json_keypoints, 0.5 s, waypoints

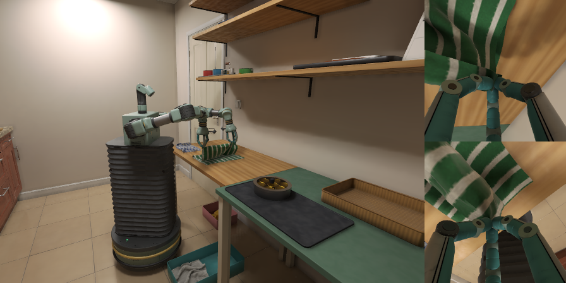R 460 34 121, 0 0 -100, -64 -77 0, 3, tips 0 -13 142, 7 -1 145, -8 -2 145. L 697 193 121, 26 -1 -97, 16 99 3, 3, tips 0 6 146, 10 -6 141, -6 -8 146. Base. Camera 632 -1552 546, -6 97 -24, 100 7 1
{"right": {"points": [459.9, 33.3, 241.2, 466.9, 42.6, 121.3, 452.4, 25.1, 121.2], "thumb": [0.0, -13.3, 142.2], "index": [6.9, -1.0, 145.1], "middle": [-7.5, -1.6, 145.0]}, "left": {"points": [666.2, 194.0, 237.4, 698.9, 204.1, 121.8, 695.1, 181.8, 121.0], "thumb": [0.0, 5.8, 145.8], "index": [9.9, -6.1, 141.3], "middle": [-6.5, -8.3, 146.4]}, "base": [0.0, 0.0, 0.000]}

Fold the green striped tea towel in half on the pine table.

{"right": {"points": [433.4, 69.8, 288.0, 444.7, 84.4, 168.1, 421.4, 56.3, 168.0], "thumb": [0.0, -0.5, 135.4], "index": [-21.8, -12.1, 123.2], "middle": [20.4, -11.5, 123.1]}, "left": {"points": [643.4, 229.0, 284.3, 672.4, 246.8, 167.9, 666.5, 212.1, 166.5], "thumb": [0.0, -15.8, 130.8], "index": [-6.1, 3.4, 130.5], "middle": [21.1, 12.3, 122.4]}}
